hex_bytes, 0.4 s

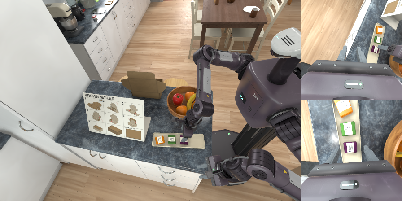R 83 899 423, -21 98 3, 12 0 99, 76. L 132 803 184, -51 85 15, -11 -24 97, 30. Base. Camera 1885, -10 79 61, 99 13 0

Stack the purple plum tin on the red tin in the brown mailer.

7AC7C98807FC7EB7F94F1800805801800800800B95800800800
